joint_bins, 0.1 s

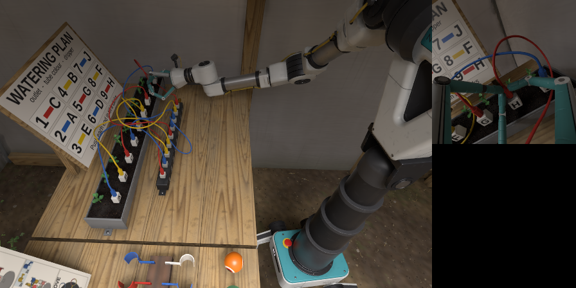R joints 4 38 -3 65 -40 1 -131, 680 -612 121, 93 -20 -29, -35 -44 -83, 6, tips 0 -7 165, 13 7 168, -7 0 165. Torso joints 487. Base. Camera 473 331 786, -8 -65 -76, -99 11 1

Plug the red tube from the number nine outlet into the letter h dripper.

128 127 129 127 128 129 127 0 128 128 128 128 128 128 128 128 128 128 128 128 128
